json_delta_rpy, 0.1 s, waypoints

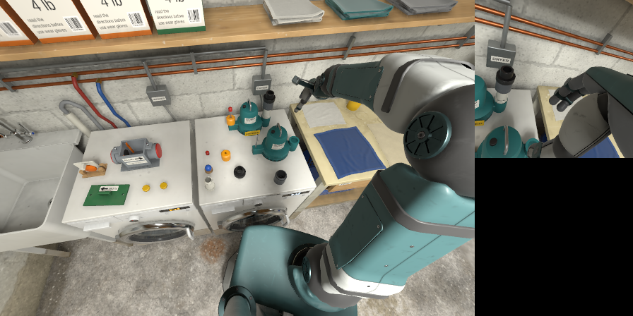R 599 104 395, 8 27 -96, 98 -21 2, 61, tips 15 9 124, 21 85 125, 4 85 125. Base. Head 15 58. Camera 7 191 879, 51 14 -85, 26 -97 0

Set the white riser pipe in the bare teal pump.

{"arm": {"position": {"x": -23.6, "y": 52.7, "z": -20.4}, "rotation": {"roll": 0.4, "pitch": 0.0, "yaw": 0.6}, "thumb": {"thumb_x": 0.2, "thumb_y": 0.4, "thumb_z": 0.1}, "index": {"index_x": 0.0, "index_y": 0.4, "index_z": 0.1}, "middle": {"middle_x": 0.0, "middle_y": 0.6, "middle_z": 0.1}}, "head": {"pan": -0.1, "tilt": -0.1}}
